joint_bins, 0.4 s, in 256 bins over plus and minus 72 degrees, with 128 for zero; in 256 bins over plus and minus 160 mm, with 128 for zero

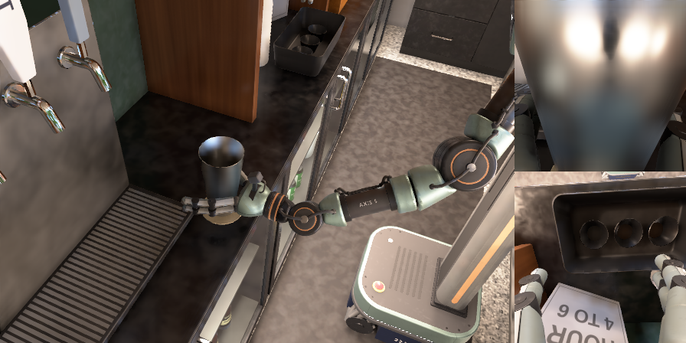R joints 57 0 58 0 -115 -90, 657 -236 182, 0 0 -100, 0 100 0, 126, tips 0 -75 146, 12 74 147, -12 74 147. L joints 11 36 48 -12 34 135, 636 561 66, 100 0 0, 0 -100 0, 126, tips 0 76 145, 12 -74 147, -12 -74 146. Torso joints 890. Camera 308 1144 783, 24 -66 -71, -92 -39 5

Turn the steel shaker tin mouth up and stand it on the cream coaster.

128 128 128 128 128 128 255 128 128 128 128 128 128 128 128 128 103 138 153 157 123 114 255 128 128 128 128 128 128 128 128 128 128
